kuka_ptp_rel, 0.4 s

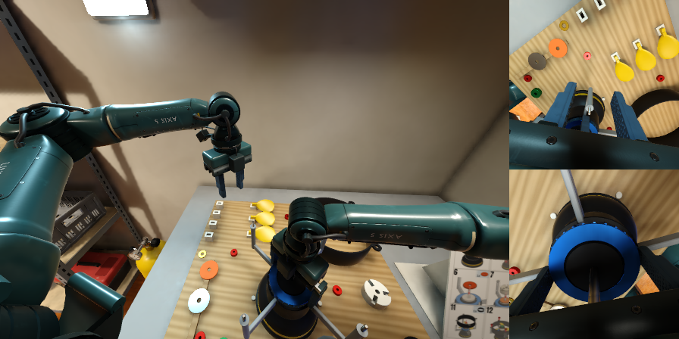R joints 89 12 -101 110 -94 80 130, 334 19 141, 0 0 -100, -52 -86 -1, 108. L joints 108 51 -95 108 -77 94 119, 429 219 290, 0 0 -100, 88 -47 0, 46. Torso joints 433. Base. Camera 112 31 582, 79 30 -54, 35 -94 0

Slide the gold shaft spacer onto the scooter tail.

R: PTP_REL {A1 0.04, A2 0.11, A3 0.22, A4 0.25, A5 0.06, A6 0.23, A7 3.44}
R: GRIP(100.2)
